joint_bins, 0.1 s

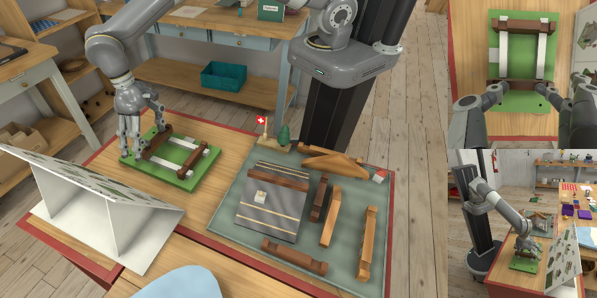R joints 24 61 33 61 -43 86 -54, 729 -41 99, -13 21 -97, 85 52 0, 52, tips 0 -39 175, 30 101 174, 0 36 178, -30 101 174. Torso joints 752. Camera 817 610 633, -32 -62 -71, -86 51 -5

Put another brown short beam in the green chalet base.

127 129 128 127 128 128 128 63 128 128 128 128 128 128 128 128 128 128 128 128 128
